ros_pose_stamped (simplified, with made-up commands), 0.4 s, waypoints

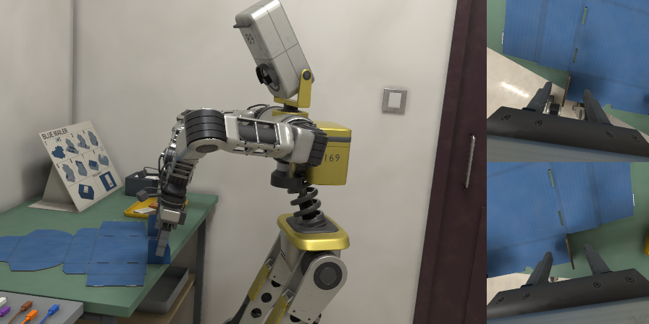R 396 -125 850, 20 0 -98, -1 -100 0, 60. L 396 98 850, 21 0 -98, -1 -100 0, 60. Base. Camera 457 1539 1376, -18 -96 -19, -98 17 7
right_pose: {position: {x: 0.3961, y: -0.1251, z: 0.8497}, orientation: {x: 0.995, y: -0.005, z: 0.101, w: 0.000}}
right_gripper: {position: 0.0598}
left_pose: {position: {x: 0.3964, y: 0.0976, z: 0.8497}, orientation: {x: 0.995, y: -0.006, z: 0.103, w: 0.000}}
left_gripper: {position: 0.0597}
base: {forward: 0.0000, left: 0.0000, turn_left: 0.000}

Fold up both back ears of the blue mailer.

right_pose: {position: {x: 0.3963, y: -0.1259, z: 0.8678}, orientation: {x: 0.995, y: -0.005, z: 0.102, w: 0.000}}
left_pose: {position: {x: 0.3963, y: 0.0975, z: 0.8679}, orientation: {x: 0.995, y: -0.005, z: 0.103, w: 0.001}}
